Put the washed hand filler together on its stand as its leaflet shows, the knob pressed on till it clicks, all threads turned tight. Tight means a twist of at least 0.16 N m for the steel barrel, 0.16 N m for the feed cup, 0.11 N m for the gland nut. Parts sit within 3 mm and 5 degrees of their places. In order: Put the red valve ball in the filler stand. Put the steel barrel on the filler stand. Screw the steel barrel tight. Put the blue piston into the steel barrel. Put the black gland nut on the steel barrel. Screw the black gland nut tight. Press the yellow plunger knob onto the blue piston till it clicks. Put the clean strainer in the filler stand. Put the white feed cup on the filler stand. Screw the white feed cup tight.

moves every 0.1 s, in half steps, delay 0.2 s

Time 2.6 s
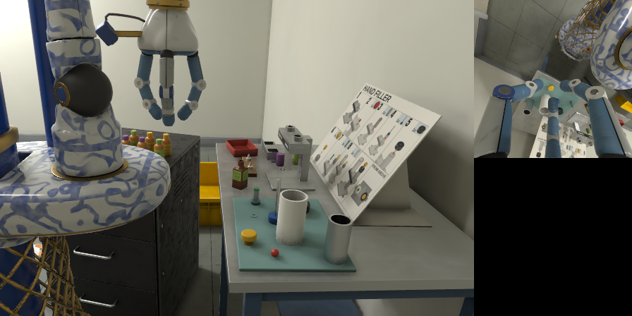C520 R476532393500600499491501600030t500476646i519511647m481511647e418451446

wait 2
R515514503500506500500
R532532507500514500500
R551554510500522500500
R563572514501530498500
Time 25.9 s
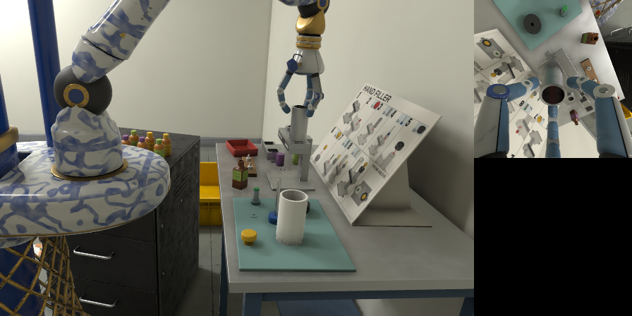C520 R545549486500600500426500567051t500466646i529517647m471517646e474468451

R500500500500434500500t500504500
R500500500500490500500t500506500i496497500m505497500
R498500499500544500500t500503499i498499499m503498499
R500500500500584500500t500507498i492496497m508495497
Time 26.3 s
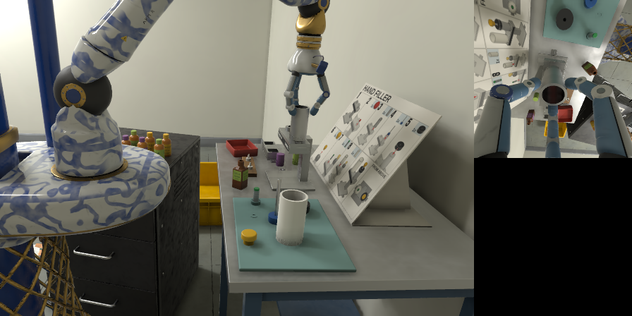C520 R545548486500600499404500528042t500471647i525514647m474515647e475468449

R500500500500606500500t500511496i486492494m514491494
R500500500499614502500t500514494i482490492m518489491
R500498500499616502500m517489492
R500498500500616500500t500513495
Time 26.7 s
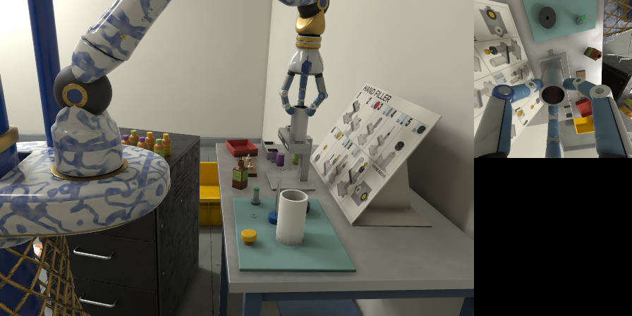C520 R545549486500600500439500579039t500473646i524513646m476514646e473467453

R500498500500616500500i482492492
R500498500499616502500
R500498500499616502500m516489492
R500498500500616500500
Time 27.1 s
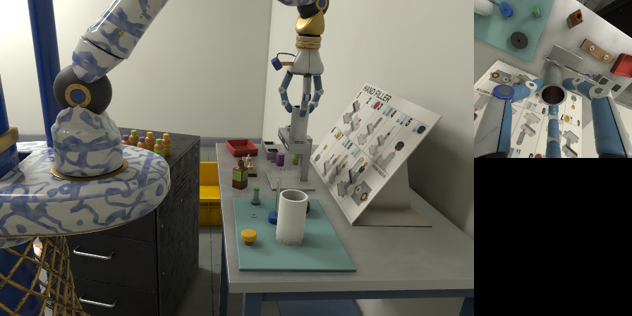C520 R545549486500600500523500597038t500473646i524513646m477514646e472467457

R500498500500616500500
R501498498499616502500
R501498498499616502500
R500498500500616500500
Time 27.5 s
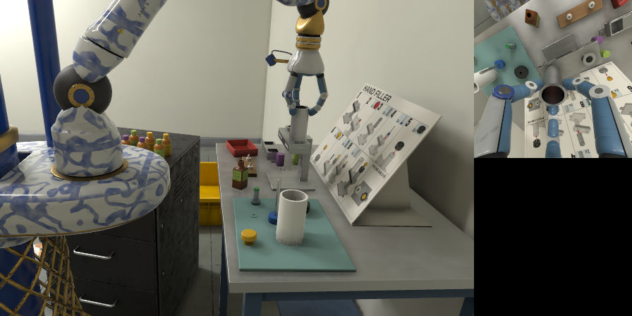C520 R545549486500600500590500544038t500473646i523513646m477514646e470467461

R500498500500616500500
R500498500500616500500
R500498500500616500500
R500498500499616502500
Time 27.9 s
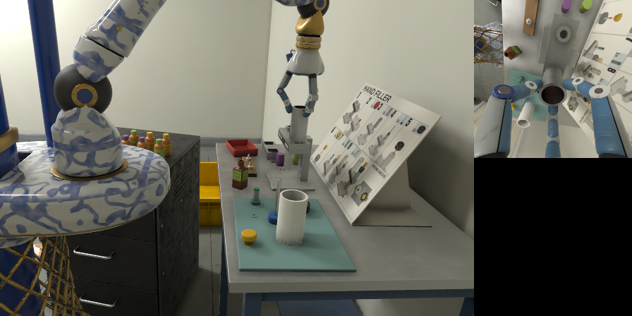C520 R545549486500600500591500458038t500473646i523513646m476514646e469467465

R500498500499616502500e494504527
R500498500500616500500
R500498500500612500500t500510496i487494495m512492495
R500498500500594500500t500503499i496498499m504497499
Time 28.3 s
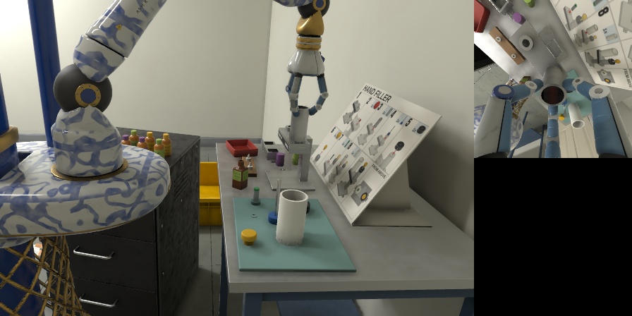C520 R545549485500600500524500403038t500473646i523513646m476514646e467467470

R500498500500570500500t500499500i501500500m499500500
R500498500500538500500t500498500i501500500
R500500500t500498500i501501500m499500500
Rt500498500i502501500m499501500
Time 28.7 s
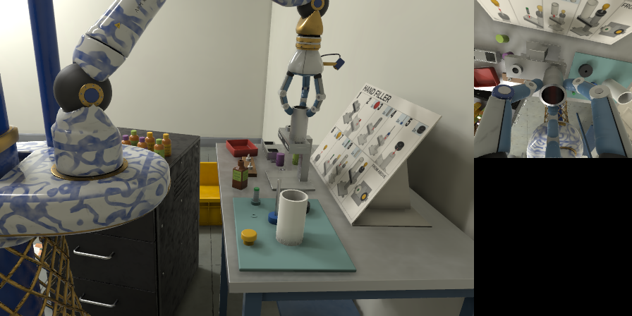C520 R545549485500600500462501408041t500472646i524514646m475515647e467468473

Rt500496500i503502500m497501500
hold
Ri502502500
R500500500500496500500i502501500m499501500
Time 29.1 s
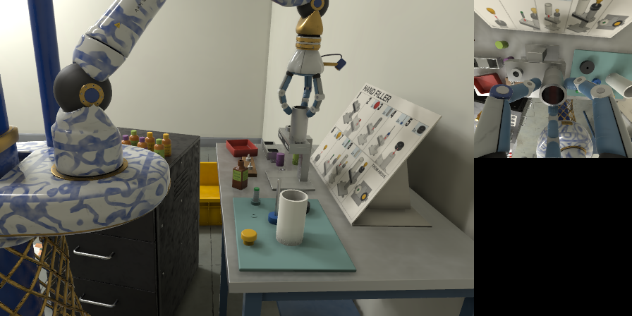C520 R545549486500600500460500408046t500468646i527515646m473516647e467468473

R500500500500474500500t500499500i502501500
R500498500500444500500i501501500
R499498497500414500500m499500500
R499500497500396500500
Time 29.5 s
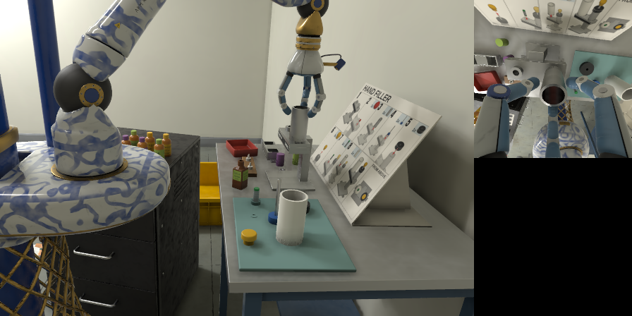C520 R545549486500600500481500402051t500466646i529516646m471517647e467468471

R500500500501388498500
R500498500501384498500
R500498500500384500500
R500500500500384500500
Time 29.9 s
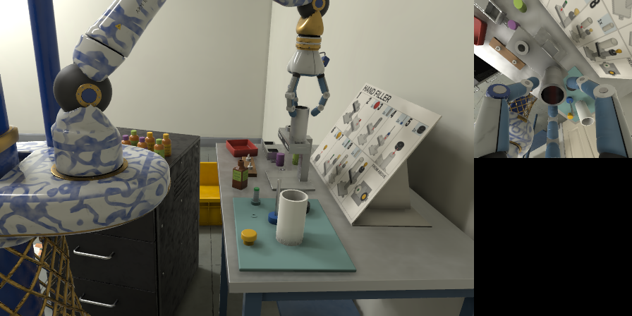C520 R545549486500600500560500420051t500466646i529517646m471517647e468467467

R500500500500384500500
R498498499501384498500
R501500498501384498500
R501500498500384500500
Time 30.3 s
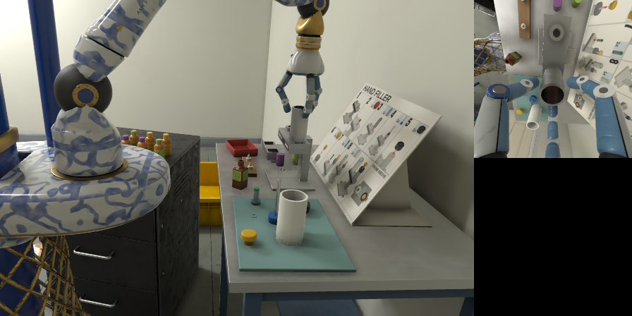C520 R545549486500600500599500486051t500466646i529517646m470517647e469466463

R500500500500384500500
R500500500500386500500
R500500500500386500500
R500500500500384500500
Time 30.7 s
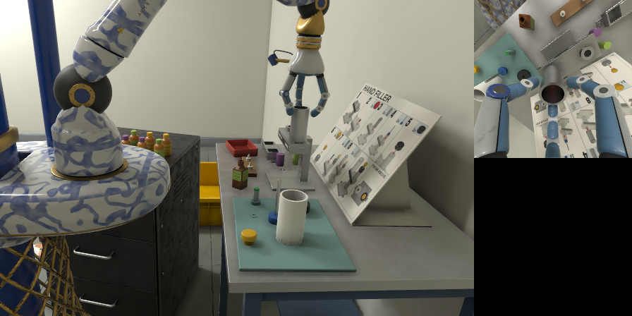C520 R545549485500600500573500568051t500466646i529517646m470517647e471467459

R500498500500384500500
R498498499501384498500
R500500500501384498500
R500500500500384500500
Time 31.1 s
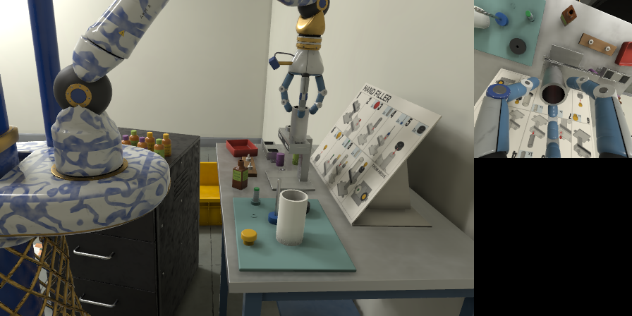C520 R545549485500600499494501600051t500466646i529517646m470517647e473467454

R500500500500384500500
R500498500501388498500t500502500i498499500m503499500
R498498499501406498500t500504500i496498500m505498500
R500500500500434500500t500504500
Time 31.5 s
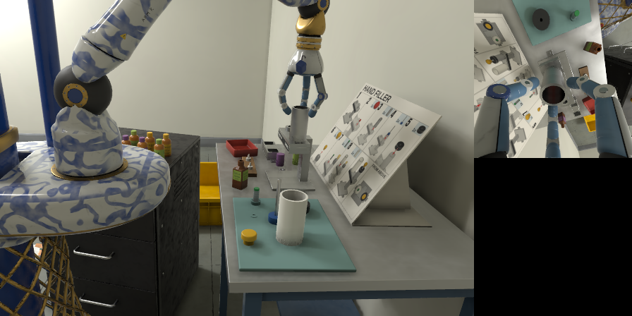C520 R545549485500600499413500549051t500467646i529517646m471517647e474468450

R500500500500490500500t500504500i496498500m505497500
R500500500500544500500t500504500i496498500
R499500502500584500500t500501500i498498500m503498499
R500500500499606502500t500505498i492495497m508494496
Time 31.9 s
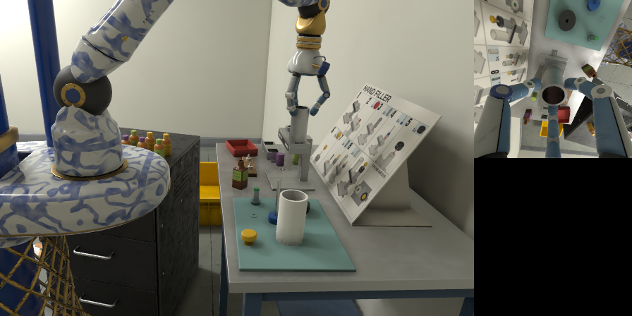C520 R545549485500600500405500533042t500471646i525515646m475515647e475468449

R500500500499614502500t500510496i485492493m515490493
R500500500500616500500t500513495i482492492m517489492
R500500500500616500500
R500498500499616502500
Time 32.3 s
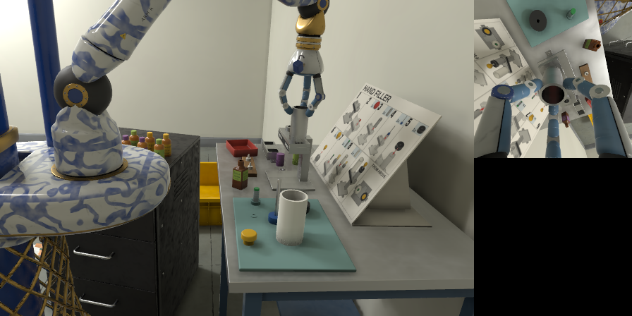C520 R545549486500600499457500590038t500473646i524512646m477514646e473467454

R500498500499616502500
R500498500500616500500
R501498498500616500500
R501500498499616502500
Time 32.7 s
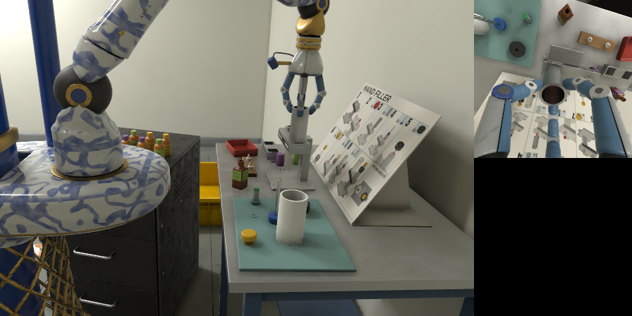C520 R545549486500600500543500590038t500473646i524513646m477514646e471467458

R500500500499616502500
R500498500500616500500
R500498500500616500500
R500498500500616500500e492502526
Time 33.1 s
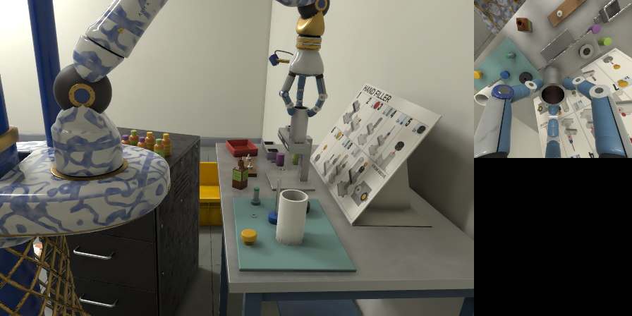C520 R545549486500600500597500523038t500473646i524512646m477514646e470466462

R500498500500616500500i482494493
R500498500500616500500
R500500500499616502500
R500500500499616502500
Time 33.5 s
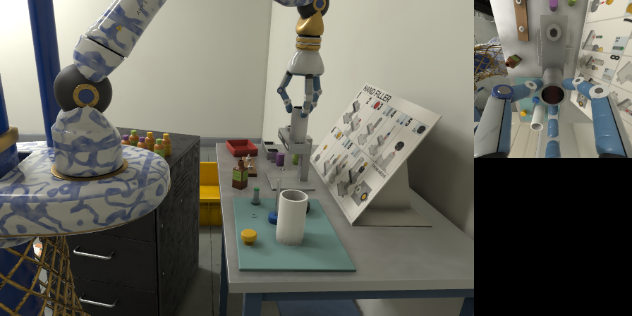C520 R545549486500600500572500430038t500473646i523513646m476514646e468467467

R500498500500616500500
R500498500500612500500t500509497i487495495m513493495
R500498500500594500500t500503499i496498499m505498499
R500498500500566500500t500499500i501500500m499500500
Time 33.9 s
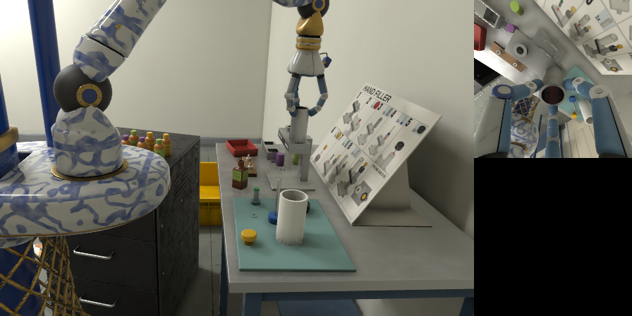C520 R545549485500600500503500400038t500473646i523513646m476514646e467468471

R500500500500512500500t500498500m499500500
R500500500500456500500t500498500i501501500m498500500
R500500500500416500500t500498500i502501500
R500500500500394500500t500497500i503502500m498502500
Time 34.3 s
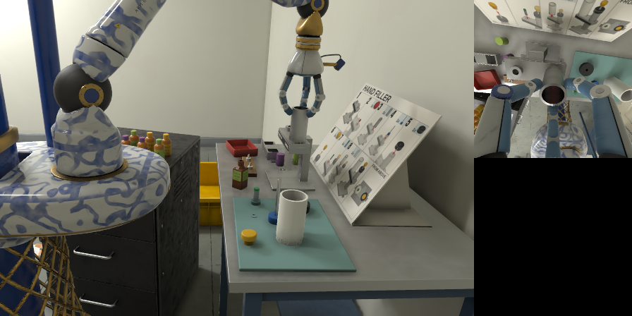C520 R545549486500600500481500402042t500471646i525514646m474514647e467468471

R501500498501386498500
R501498498501384498500
R498498499500384500500t500499500i502501500m498501500
R498500499500384500500t500499500
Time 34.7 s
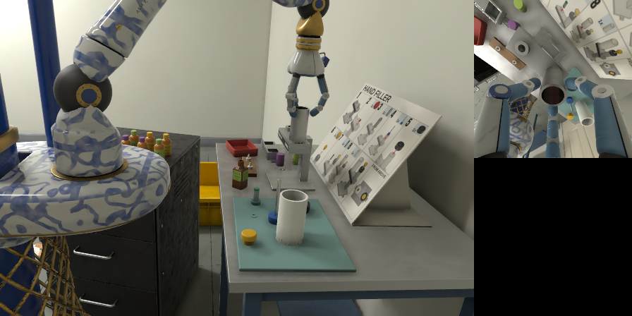C520 R545549485500600500560500420048t500468646i528516646m472516647e468467467

R500500500501384498500t500498500
R500500500501384498500
R500500500500384500500
R500498500500384500500
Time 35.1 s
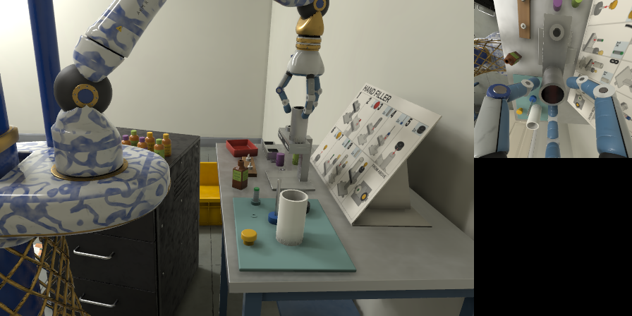C520 R545549486500600500599500486051t500467646i529516646m471517647e469466463

R500498500500386500500
R498500499500386500500
R500500500500384500500
R500500500500384500500
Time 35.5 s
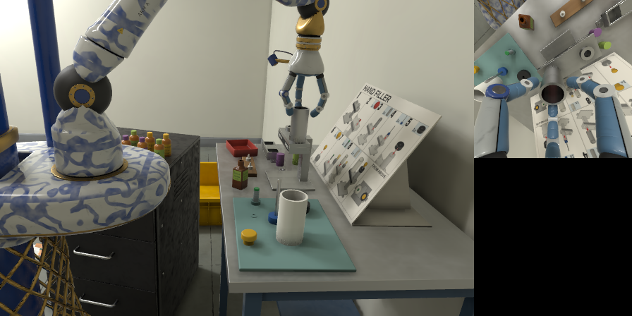C520 R545549486500600500574500568051t500466646i529517646m471517647e471467459

R500500500503384499500
R500500500503384499500
R500498500501384498500
R500498500499384497500
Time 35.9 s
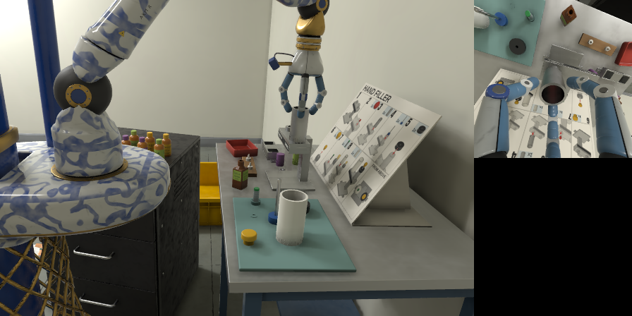C520 R545549486500600500494500600051t500466646i529517646m471517647e473467454

R498500499501384498500
R498500499500388500500t500502500i498499500m503498499
R500500500500408500500t500504500i496498500m505497499
R500500500501430498500m505497500
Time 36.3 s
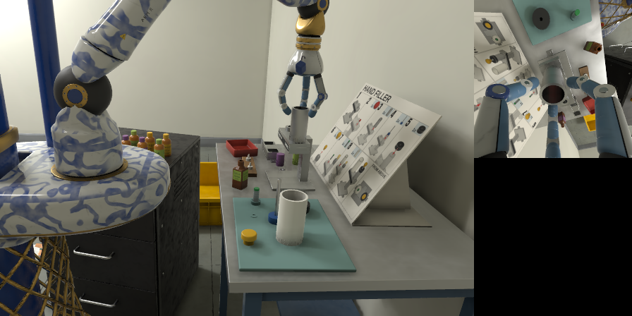C520 R545549485500600500419500558051t500466646i529517646m471517647e474468450

R500498500501462498500t500504500i496498500m504498500
R500498500500488500500t500504500i496498500m500501500
Rt500504501
Rt500501500i497498499m505498499
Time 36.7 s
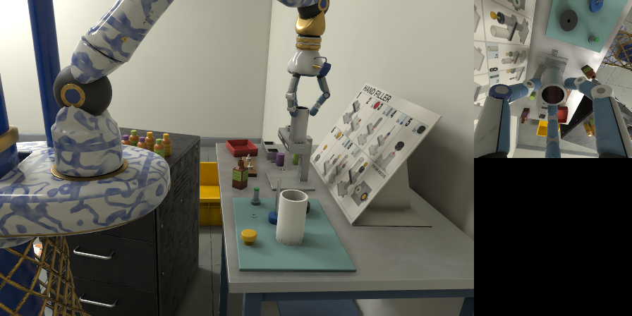C520 R545549486500600500402500518042t500471646i525514646m474514647e475468448

R500500500500506500500t500506498i490494496m512493496
R500500500500528500500t500511495i484490493m518489493
R500500500500554500500t500513495i482490492m518489492
R500500500500584500500
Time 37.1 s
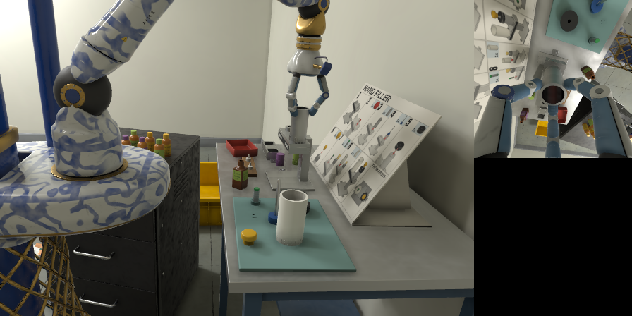C520 R545549486500600500403500523039t500473646i524513646m476514646e475468449

R500500500499606502500
R500500500499614502500
R500500500499616502500m516489492
R500500500499616502500
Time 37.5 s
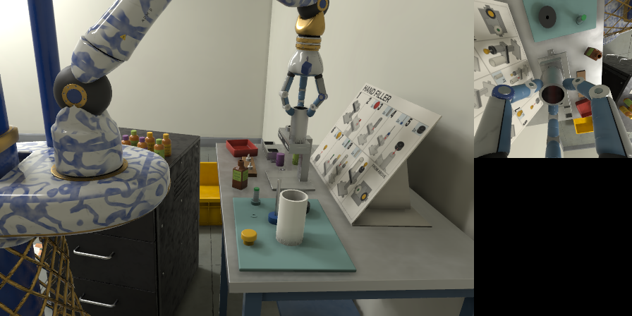C520 R545549486500600500438500579038t500473646i524513646m477514646e473467452

R500500500499616502500
R501500498499616502500
R501500498499616502500
R500500500500618500500
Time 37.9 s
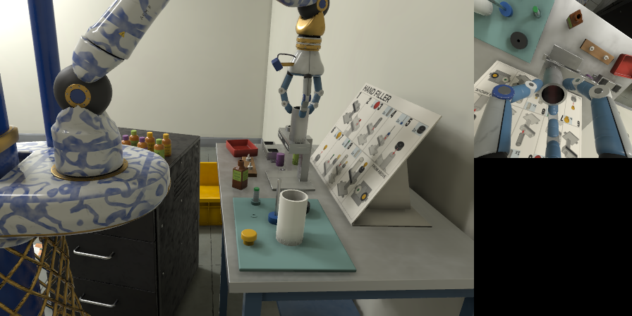C520 R545549486500600500522500597038t500473646i524513646m477514646e472467457

R500500500500616500500
R500500500499616502500
R500500500499616502500
R500500500500616500500
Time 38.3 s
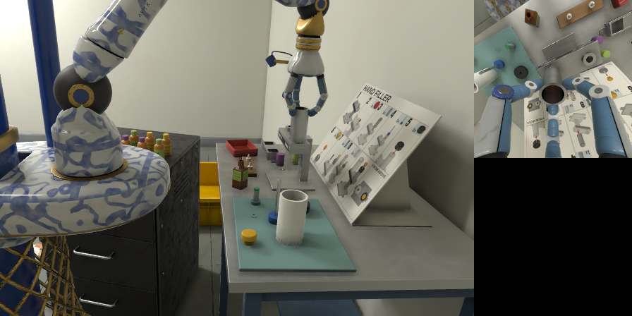C520 R545549486500600500594500533038t500473646i524512646m477514646e470467461

R500500500500616500500e490500525
R500500500499616502500
R500500500499614502500
R500498500500608500500
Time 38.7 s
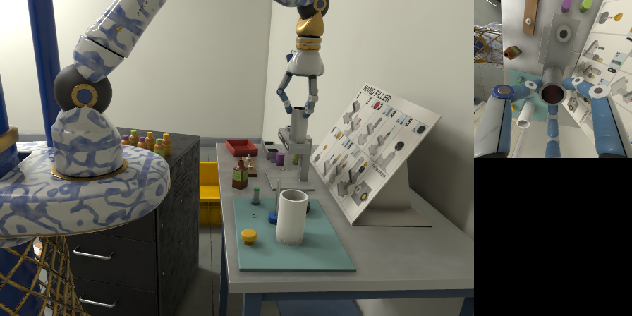C520 R545549485500600500591500457038t500473646i523512646m477514646e469467466

R500498500500602500500
R500500500500590500500
R500498500500576500500
R500498500500566500500
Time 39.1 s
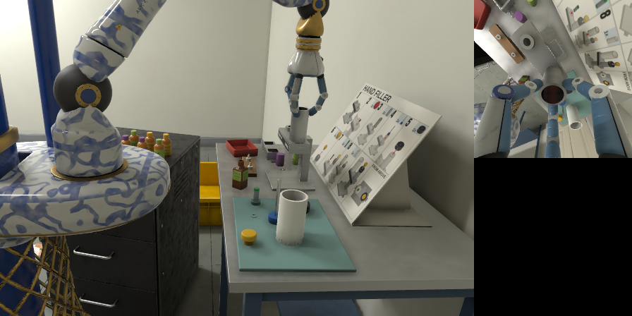C520 R545549485500600500525500403038t500473646i523512646m476514646e468467469

R500498500500558500500m515488493
R502498501500554500500
R502498501500552500500i482494492m514487493
R502498501500540500500
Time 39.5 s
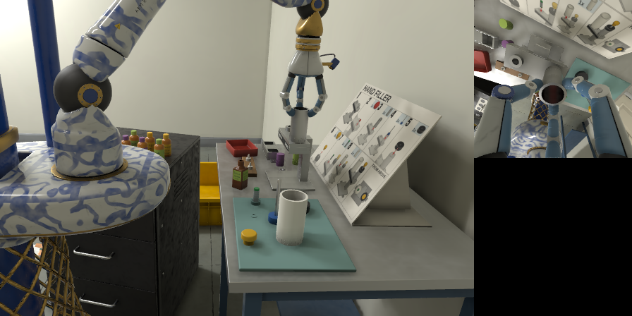C520 R545549485500600500484500401038t500473646i524511646m477515646e467468472

R500500500500498500500t500512495i481496493m513485493
hold
Ri481496493m513485493
hold
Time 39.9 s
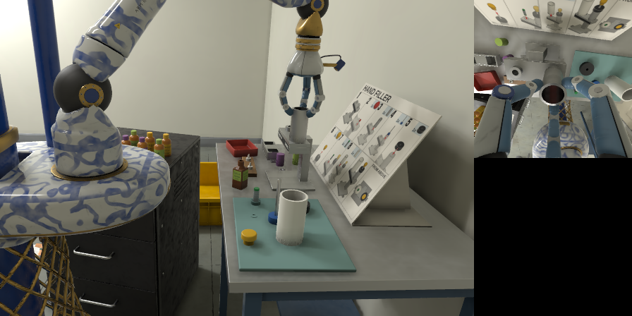C520 R545549485500600500470500405038t500473646i524511646m477514646e467468472

hold
R500498500t501511495i484494493m514488493
R500496500t500505498i492498497m506494497
R500494500t500499500i500501500m500500501
R500488500i501501500m499500500
R500472500500500500500t500499500i501501500m499500500
R498460496500498500500t500501500i496500499m504497498
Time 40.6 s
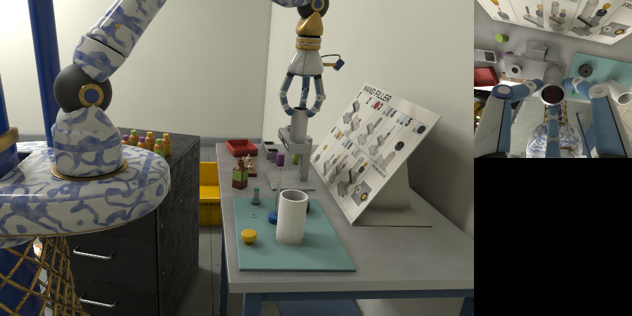C520 R545548485500600500470500404041t500472646i525512646m475515647e467468472

R491458477500496500500t500507498i489496496m511493496
R484466453500496500500t500512496i483492493m517490493
R472488423500496500500t500500501i501501501m499500501
R465512401499494502500t500500502i502501503m499501503
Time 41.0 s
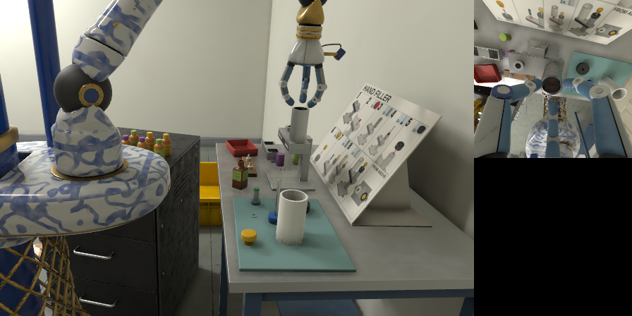C520 R543540480501600500473501404024t500477644i516509643m483509644e463464468

R462532392499494502500t500499503i504503504
R462546392499494502500t500503501i500500502
R463556395500494500500t500504499i495497499m505497498
R467564400500494500500t500509496i488493495m512493494
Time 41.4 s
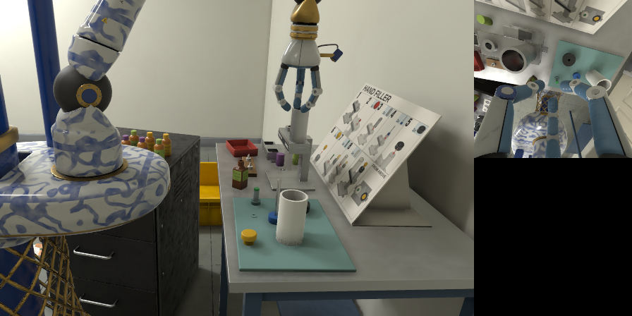C520 R536545461500600500477500403027t500478647i518511646m482511646e458459459

R471568415497494501500t500501500i500500501m499500500
R477570434497494501500t500498501i503502501m496502502
R487556459
R494536481500498500500
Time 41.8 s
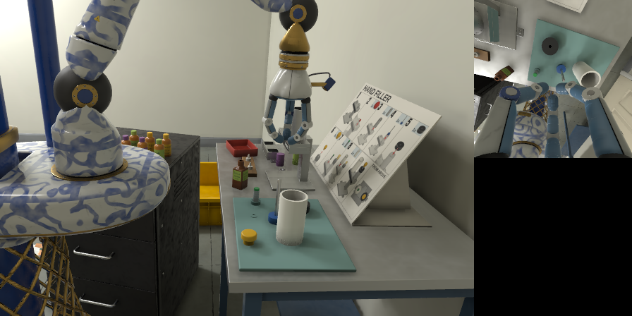C520 R528562439500600500482500402018t500482646i514508646m485508645e459459454

R497520493
R498510499
hold
R500500500
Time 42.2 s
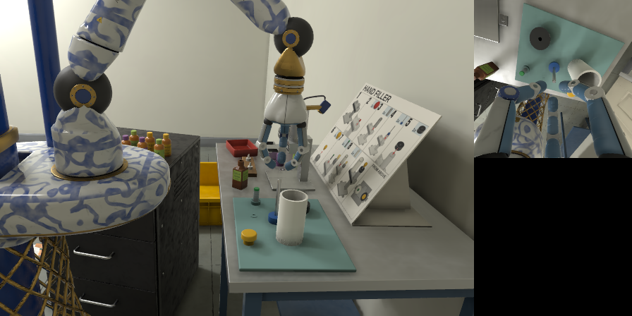C520 R527567436500600500483500401024t500480646i517510646m482510646e462460454

hold
hold
hold
R499512497498500499500t500501500i499499500m501499500
R499524494t500504499i495497498m506497498
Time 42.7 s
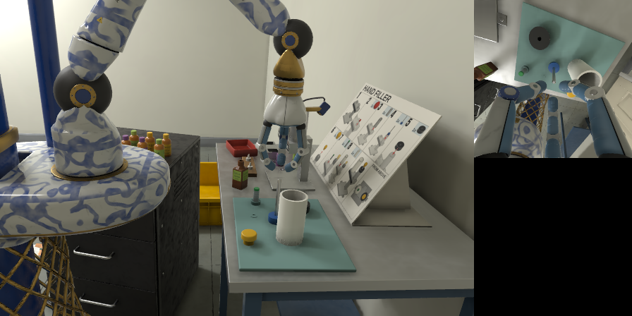C520 R527567436500600500483500401024t500480646i517510646m482510646e462460454

R499536497t500501500i499500500m501499500
R499542497t500504499i495497498m506497498
R498536499t500500501i501500501m500500501
R500524500t500503501i498499501m503499501
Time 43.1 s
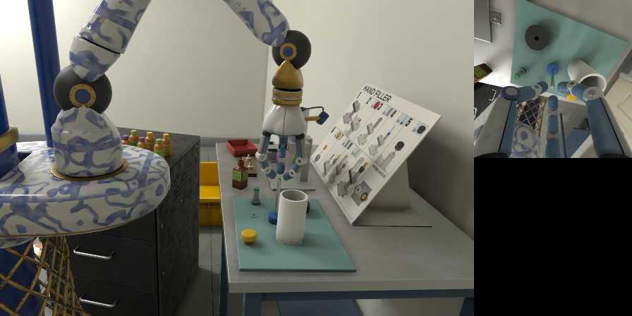C520 R527575435500600500483500401018t500482646i515509645m485508646e466463455

R500512500t500503501i499499502m502499501
Rt500505500i497498501m504498500
Rt500505500i496498500m504497500
Rt500505500i495497500m504498500
